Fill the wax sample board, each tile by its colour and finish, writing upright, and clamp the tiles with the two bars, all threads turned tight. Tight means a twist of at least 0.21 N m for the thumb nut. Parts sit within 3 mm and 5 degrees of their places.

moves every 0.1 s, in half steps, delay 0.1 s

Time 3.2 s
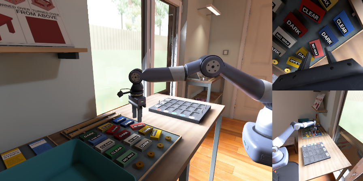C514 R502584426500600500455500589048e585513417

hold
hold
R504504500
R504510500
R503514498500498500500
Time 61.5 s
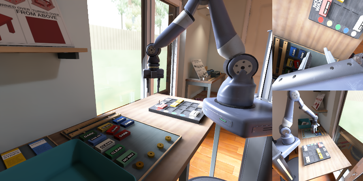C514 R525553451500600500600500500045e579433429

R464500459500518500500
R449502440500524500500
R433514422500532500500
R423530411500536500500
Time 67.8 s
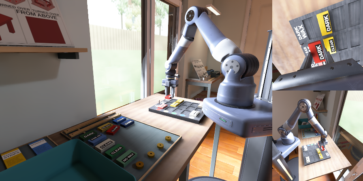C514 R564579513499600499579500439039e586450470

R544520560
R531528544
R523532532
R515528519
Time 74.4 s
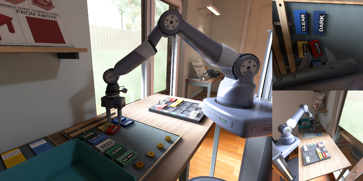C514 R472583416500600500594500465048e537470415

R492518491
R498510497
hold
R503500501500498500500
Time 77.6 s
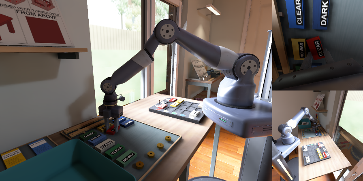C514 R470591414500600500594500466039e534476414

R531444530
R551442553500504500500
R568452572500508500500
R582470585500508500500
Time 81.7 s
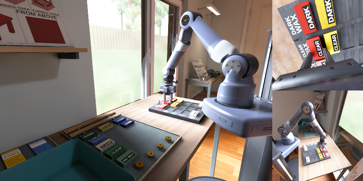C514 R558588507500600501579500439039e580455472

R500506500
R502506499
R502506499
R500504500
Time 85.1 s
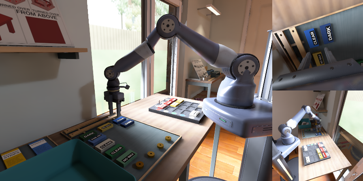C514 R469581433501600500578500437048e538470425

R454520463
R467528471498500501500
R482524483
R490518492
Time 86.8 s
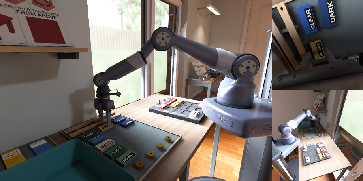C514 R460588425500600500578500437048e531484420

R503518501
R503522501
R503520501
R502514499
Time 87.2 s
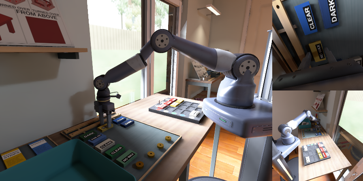C514 R460592425500600500578500437048e531486420

R500506500
R500502500
hold
hold
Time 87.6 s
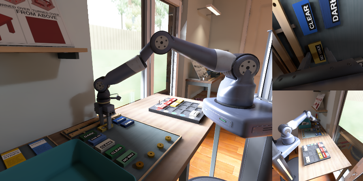C514 R460594425500600500578500437048e530488420

R503498501500500500482
hold
hold
hold
hold
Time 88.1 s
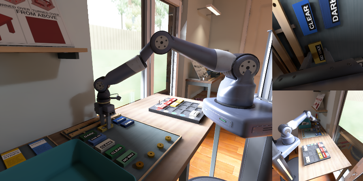C514 R460594425500600500578500437040e530487420

hold
R503490501
R506476501
R518456510
R539444523
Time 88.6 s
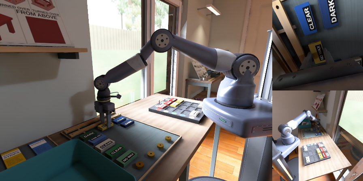C514 R461590425500600500578500437039e531486420

R564442540
R588452550
R603470560500498500500
R612484566
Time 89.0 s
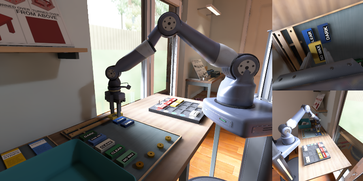C514 R478579436499600500578501437039e542464426

R616494568
R616498568
R615500566
R616500568501498497500
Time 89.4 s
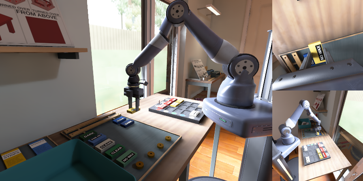C514 R500579449499600500578501438039e550455432

R612498566
R616498568
R612498566500500500500
R615500566
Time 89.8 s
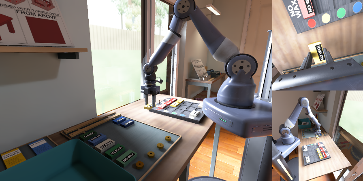C514 R525578464500600500579500438039e562447442

R603500560500498500500
R593502554
R579508549
R567518540
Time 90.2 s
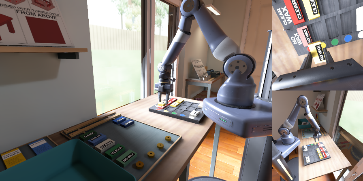C514 R549579478499600500579500439039e575444454

R551528531
R537534521
R526530514
R513522508
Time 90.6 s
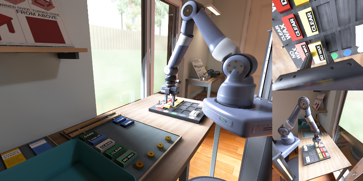C514 R557585483500600500579500439039e577447460

R504512502
hold
hold
hold
R500500500
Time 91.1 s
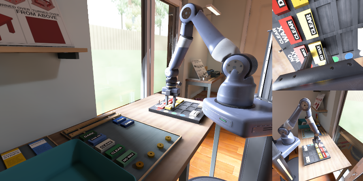C514 R558588484500600500579500439039e576449462

hold
hold
hold
hold
hold
hold
R499500498
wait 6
R500502500
R500506500502500499500
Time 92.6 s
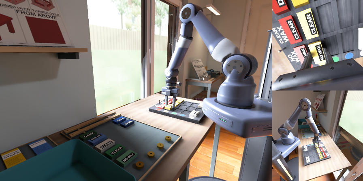C514 R558588484500600500579500439039e576449462

R500506500
R500506500
R502506499
R502506499
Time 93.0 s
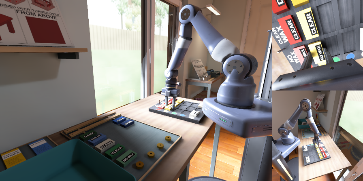C514 R558589484500600501579500439039e575450463

R502506499
R500506500
hold
hold
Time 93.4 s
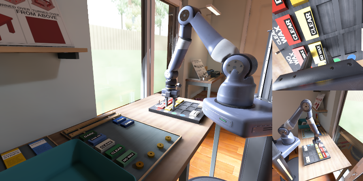C514 R558591484500600501579500439039e575451464

R500500500500500500510
R502500499500500500506
R502500499
hold
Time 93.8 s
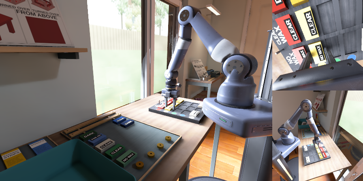C514 R558591484500600501579500439045e575451464

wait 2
R500492500
R498482497
R492466484
R484458468500500500503
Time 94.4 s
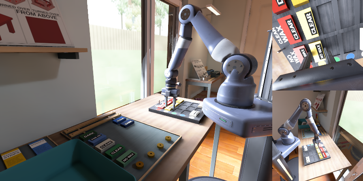C514 R558588483500600501579500439045e575450463

R471464445
R458474420
R446486402
R439494392
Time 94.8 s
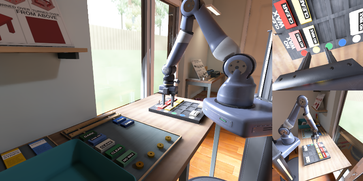C514 R550581469500600501579500439048e574443452

R439500387
R439500387498502501500
R438500385
R439500387
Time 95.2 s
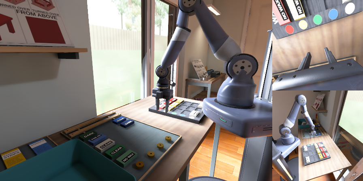C514 R537581445501600501579500438048e565443436

R438500390
R437500388498502501500
R436500387
R438500385
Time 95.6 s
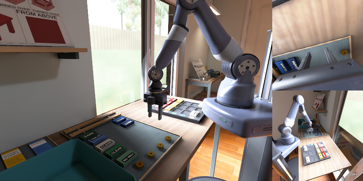C514 R523581421501600501578500438048e558444420

R438500385
R438500390
R439500392
R440500393498502501500
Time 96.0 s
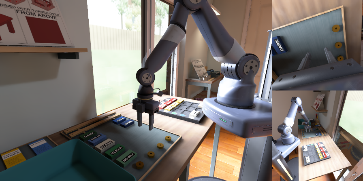C514 R508581393501600501578500438048e553451401

R446500402
R451500413
R459504426
R467512438
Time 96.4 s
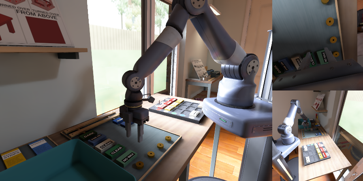C514 R498581374500600501578500437048e550456392

R475520454
R481526467
R490524480
R495516492
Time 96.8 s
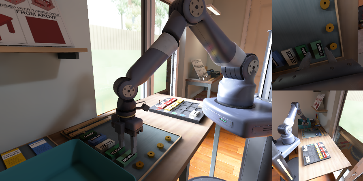C514 R493586365501600500578500437048e546464386

R499508498
hold
R501500502
hold
hold
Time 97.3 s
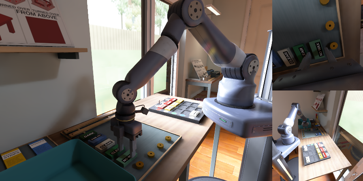C514 R492588364500600500578500437048e545466385

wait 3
R504496502
hold
R502498503
hold
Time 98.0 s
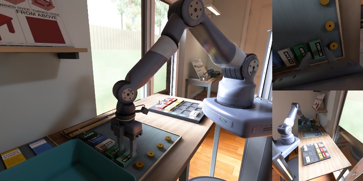C514 R492588364500600500578500437048e545466385

hold
R502508503
R502516503
R501520502
R501520502
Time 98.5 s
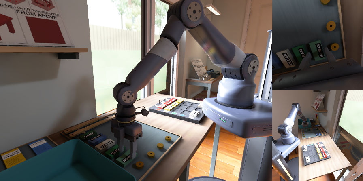C514 R492591365500600500578500437048e544467385

R501514502
R501506502
R501502502
hold
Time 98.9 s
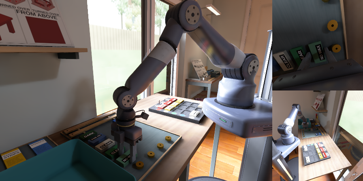C514 R492594365500600500578500437048e543469385

R501500502500500500482
hold
hold
hold
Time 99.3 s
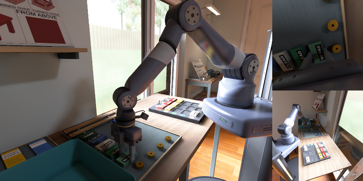C514 R492594365500600500578500437040e543470384

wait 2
R503488501
R505478504
R513460516
R521446532
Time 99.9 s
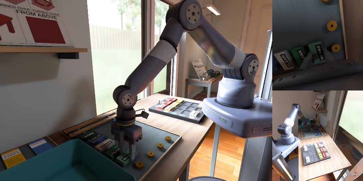C514 R493592365500600500578500437039e543468385

R539442556
R555450577
R564468592
R570484600
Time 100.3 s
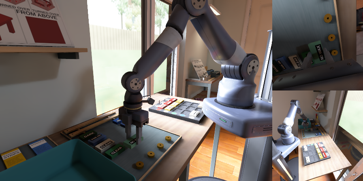C514 R500581376500600500578500437039e550455392

R576492606
R576496606500498500500
R575498604
R574500607
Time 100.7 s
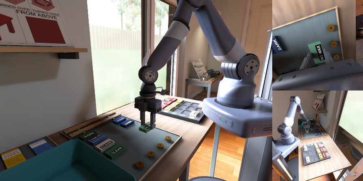C514 R515578398500600500578500438039e557446405

R572500604
R575500604
R576498606502498499500
R573498605
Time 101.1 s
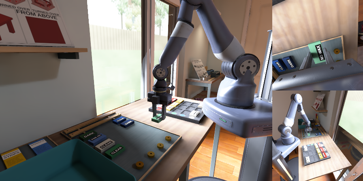C514 R531579421499600499578500438039e563441419

R573500605
R571500602
R572500604
R570500600
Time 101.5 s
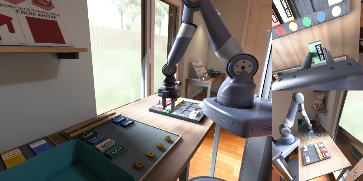C514 R549578447499600499579500438039e572438438

R564500592502498499500
R556502583
R546514570
R539524560
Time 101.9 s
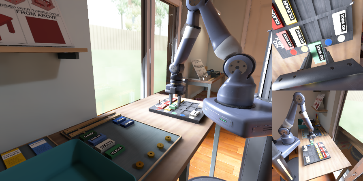C514 R561579464499600500579500439039e579439448

R530530547
R522532534
R512526518
R505518508
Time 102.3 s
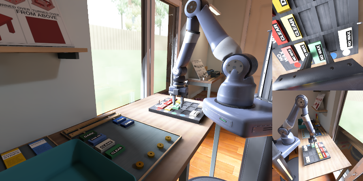C514 R568585474500600500579500439039e581444459

R502510503
hold
hold
hold
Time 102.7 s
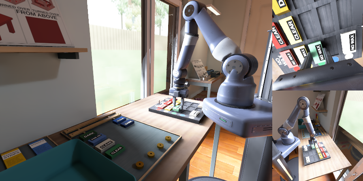C514 R569588475500600500579500439039e580446461

R500500500
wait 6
R499500498
hold
R499500498
hold
hold
hold
hold
hold
R500504500
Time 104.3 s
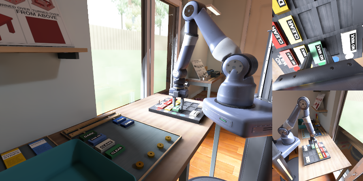C514 R569588475500600500579500439039e580446461

R500506500
R500506500
R500506500
R500506500
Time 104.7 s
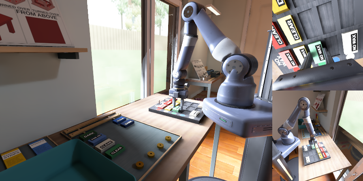C514 R569589475500600500579500439039e579447462

R502506499
R502506499
R500506500
hold
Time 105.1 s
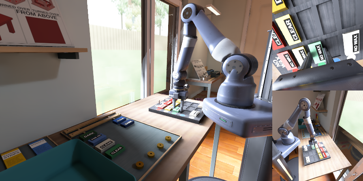C514 R569591475500600500579500439039e578448463

hold
R499500498500500500510
R501500497500500500506
hold
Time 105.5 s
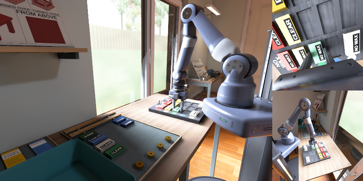C514 R569591475500600500579500439045e578449463

hold
R500500500
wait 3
R500492500
R499482498
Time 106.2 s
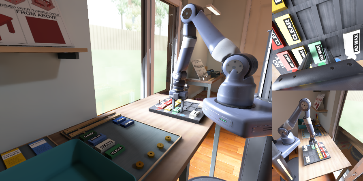C514 R569591475500600500579500439045e578449464

R491466487
R478458474
R458462453
R442472433500500500503
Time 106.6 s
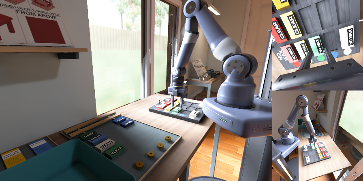C514 R565584472500600501579500439045e579444457

R428484415
R420496409500502500500
R414500404
R416500404
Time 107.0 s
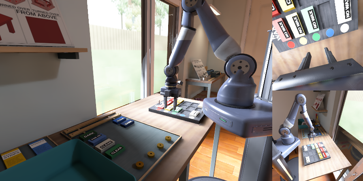C514 R549581453501600501579500439048e571441442

R416500404
R416500404
R415500405
R415500405498502501500
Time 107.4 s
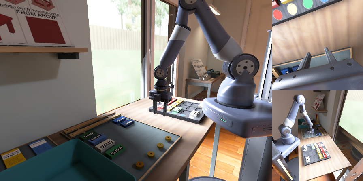C514 R528581430501600501579500439048e560444423

R415500405
R415500405
R417500406
R416500404
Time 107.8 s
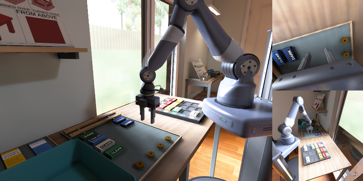C514 R513581411501600501578500438048e555447413

R415500405
R419500412498502501500
R426498419
R435500425
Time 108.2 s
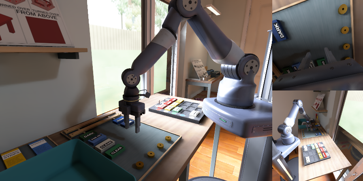C514 R494581391501600501578500437048e548456402

R445506438
R456512450499500503500
R466520462
R475526473
